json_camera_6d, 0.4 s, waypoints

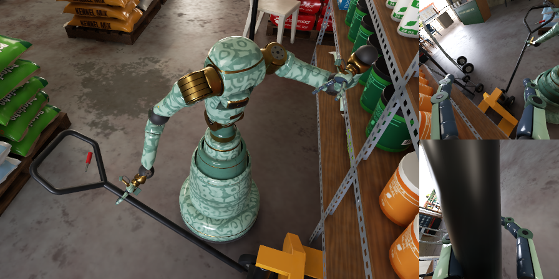R -384 262 1234, -66 73 -14, -26 -5 96, 14, tips 0 -13 96, 0 12 97. L 353 -136 898, -72 69 -3, -35 -32 88, 83, tips 0 50 96, 0 -49 97. Camera 1645, 0 -68 -73
{"right": {"position": [-0.384, 0.262, 1.234], "rotation": [-0.700, -0.678, -0.224, -0.262, -0.048, 0.964], "gripper": 0.014, "thumb": [0.000, -0.013, 0.096], "index": [0.000, 0.012, 0.097]}, "left": {"position": [0.353, -0.136, 0.898], "rotation": [-0.599, -0.646, -0.474, -0.347, -0.325, 0.880], "gripper": 0.083, "thumb": [0.000, 0.050, 0.096], "index": [0.000, -0.049, 0.097]}}

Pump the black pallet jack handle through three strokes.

{"right": {"position": [-0.386, 0.262, 1.236], "rotation": [-0.701, -0.677, -0.223, -0.263, -0.045, 0.964], "gripper": 0.011, "thumb": [0.000, -0.010, 0.096], "index": [0.000, 0.013, 0.097]}, "left": {"position": [0.353, -0.136, 0.898], "rotation": [-0.600, -0.645, -0.473, -0.346, -0.324, 0.881], "gripper": 0.083, "thumb": [0.000, 0.050, 0.096], "index": [0.000, -0.049, 0.097]}}
